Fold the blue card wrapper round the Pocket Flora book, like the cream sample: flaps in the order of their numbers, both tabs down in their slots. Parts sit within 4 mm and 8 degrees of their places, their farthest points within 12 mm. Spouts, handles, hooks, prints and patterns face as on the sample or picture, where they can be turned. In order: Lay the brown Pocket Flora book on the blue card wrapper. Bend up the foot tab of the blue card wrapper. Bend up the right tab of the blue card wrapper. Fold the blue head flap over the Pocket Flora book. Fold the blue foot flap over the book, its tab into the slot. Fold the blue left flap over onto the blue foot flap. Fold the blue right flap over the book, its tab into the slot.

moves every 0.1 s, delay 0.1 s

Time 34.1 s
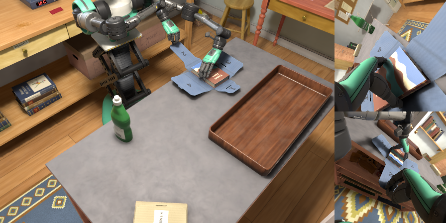C548 R507739601503600498564497423000t515540622i522552623m505552622r490540561l479539555e437692553 L556751546515597482576500565096t515519620i521386620m505389623r488390621l473397603e533714636

R505501494505500504500t500499499i500502500m501502500e499489502
R506502493502500502500t500500499i500504500m501503499r500500501e501494503
R507503492t500500499i500505501m500504500e501494503
R508504492t500498500i500508501m500507501l500500501
R508504492t500496500i501508501m500508502r500500502l500500502
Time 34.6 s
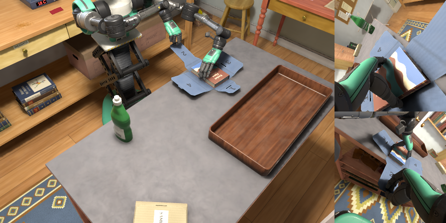C548 R509739599497600504564505424007t515533623i522555623m506555622r490540563l479539556e436689552 L556751546515597482576500565096t515519620i521386620m505389623r488389621l473397603e533715636

R508503492t500496501i501507502m500507503 L505509496t498483505i501517506m500510502r500510503
R507499492t500498501i501505502m500505502l500500502 L505507496t499495502i500506503m500503501r500504501l500499500
R507492492 L505505496t500500499i500499500m500499500r500499500
R507478493m500502500r500500501e499482505 L505504496t500500499i500500499m500499499r500499499
R506466494t500506499i500501500e496468508 Lt500501499i500500499m500498498r500498499l500498499e507501516
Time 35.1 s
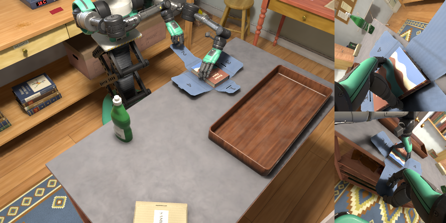C548 R511738596497600504564505424029t515521625i523565626m506565625r490540565l479539559e435689552 L556751546515597483576500565096t515521619i521384619m504388623r488389620l472396603e533715636

R504462496t500507499e493460510 L504503497t499502499i500500499m500498498r500498498l500498499
R501467498t500506499e493463511 L503501497t499504498i500495497m500493495r500494496l500494496e509498518
R501479500t500503500e495474509 L504494497t504510493i500489492m500489492r500492493l500488491
R502491500t500501500 L504485496t500508494i500490492l499486488
R501500499 L503476496t497504496i500497497r500493494
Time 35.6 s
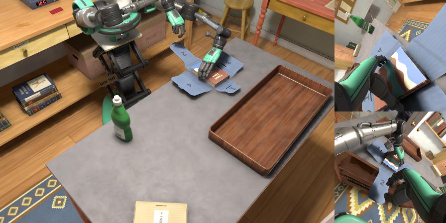C548 R512721595498600504564505423022t515528624i523565626m506566625r490540566l479539559e433675555 L556749546515597483576499565096t517529614i521376613m504379616r488381614l472387596e534713636

L503467496t498500499i500502501r500495496l499495495
L504465496
L504470496t501500500
L503482496
hold
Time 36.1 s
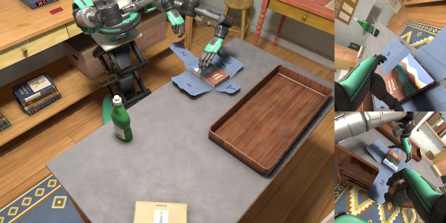C548 R512721595498600504564505424022t515528624i523565626m506566625r490540566l479539559e433675555 L556733546515597483576499565096t515531612i521376612m504376614r488375610l471380589e533706634

hold
hold
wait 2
L504502496
hold
hold
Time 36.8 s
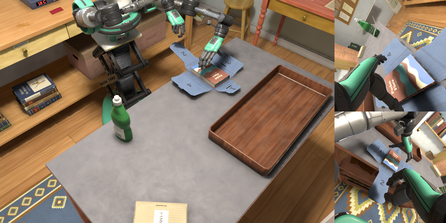C548 R512721595498600504564505424022t515528624i523565626m506566625r490540566l479539559e433675555 L556733546515597483576499565096t515531612i521376612m504376614r488375610l471380589e533705634

hold
Lt505497502i500499500
Lt533476508i502494496m500495499r500498499
Lt558445501i504490493m500487498r499495498l498499499
Lt559416482i505487490m500477492r497487494l494498498
Lt527404462i504490491m500479490r496486492l491499499
Lt488417458i502493494m500488493r496487491l492499498
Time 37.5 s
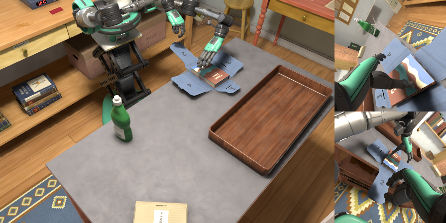C548 R512721595498600504564505424022t515528624i523565626m506566625r490540566l479539559e433675555 L556733546515597483576499565096t574481614i525366605m504361611r486368607l469379588e533705634

Lt472448474i501496496l495499498
Li500497498m500498499r499497497l497498497
Lt488494500i500498498m500498498
R498502495500498500500t500494500i500506500m500506500 Lt494499502l499498497
R491503488500495499500
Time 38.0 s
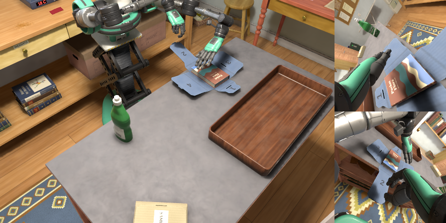C548 R512721595498600504564505424022t515528624i523565626m506566625r490540566l479539559e433675555 L556733546515597483576499565030t560397573i527357598m504348603r483356598l460378587e533705634

R482505478500490497500
R473506468500485495500
R467507463499483495500e445504461 Ll500498498
R465507461499482495500e438506465
R466508462500482495500 Ll500498497
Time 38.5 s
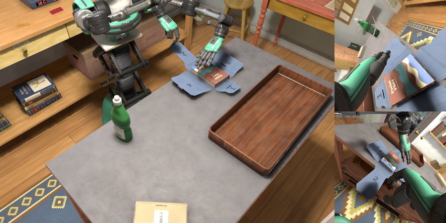C548 R501723582503600503578499438034t515523624i523571626m506572625r490540566l479539559e416679539 L556733546515597483576499565030t555396575i527357597m504347602r483356598l460378587e533706634

R467507462500482494500
R467507462499482494500 L501501498
R467508461499482495500 L495502501501500501500
R467508461499481495500e427517501 L484504508502499502500l499498498
R467507461500481495500 L471506517503498504500e518511547
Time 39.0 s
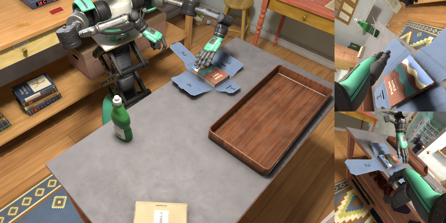C548 R485726565512599503593490464034t515523624i523571626m506572625r490540566l479539559e380691528 L555733546515597483576499565030t555396575i527357597m504347602r483356598l461379587e534706635

R467507461500482495500 L463507524504497505500l499498497e518509551
R467507461499482494500 L459507526505497505500l500498498
R467508460499482494500 L458508526505497505500l500500499
R468508458499482495500 L458508525505497505500l500501501
R468508459499481495500 L458508525505497506500
